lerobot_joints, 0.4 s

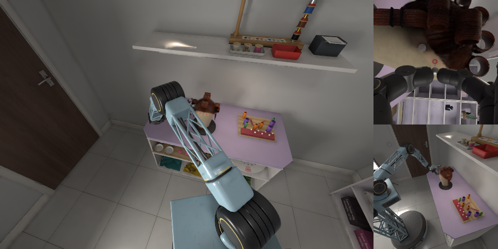R joints -24 68 0 79 107 -96 -30, 792 38 198, 11 -99 -7, -2 -7 100, 4, tips 0 -15 158, 30 102 174, 0 12 161, -30 94 176. Torso joints 550. Base. Camera 18 191 939, 66 -10 -74, -15 -99 0
{"j1.pos": -24.0, "j2.pos": 67.8, "j3.pos": 0.1, "j4.pos": 78.9, "j5.pos": 106.8, "j6.pos": -96.3, "j7.pos": -30.1, "grip.pos": 2, "thumb_x.pos": 0.0, "thumb_y.pos": -15.2, "thumb_z.pos": 158.0, "index_x.pos": 30.3, "index_y.pos": 101.6, "index_z.pos": 174.2, "middle_x.pos": 0.0, "middle_y.pos": 11.6, "middle_z.pos": 160.7, "ring_x.pos": -30.3, "ring_y.pos": 94.4, "ring_z.pos": 176.2, "t1.pos": 549.6, "forward.pos": 0.0, "left.pos": 0.0, "turn_left.pos": 0.0}

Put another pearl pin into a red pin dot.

{"j1.pos": -23.7, "j2.pos": 67.6, "j3.pos": 0.0, "j4.pos": 79.3, "j5.pos": 106.6, "j6.pos": -96.0, "j7.pos": -29.9, "grip.pos": 0, "thumb_x.pos": 0.0, "thumb_y.pos": -8.5, "thumb_z.pos": 154.1, "index_x.pos": 30.3, "index_y.pos": 107.6, "index_z.pos": 169.9, "middle_x.pos": 0.0, "middle_y.pos": 1.3, "middle_z.pos": 154.9, "ring_x.pos": -30.3, "ring_y.pos": 94.0, "ring_z.pos": 176.3, "t1.pos": 549.7, "forward.pos": 0.0, "left.pos": 0.0, "turn_left.pos": 0.0}
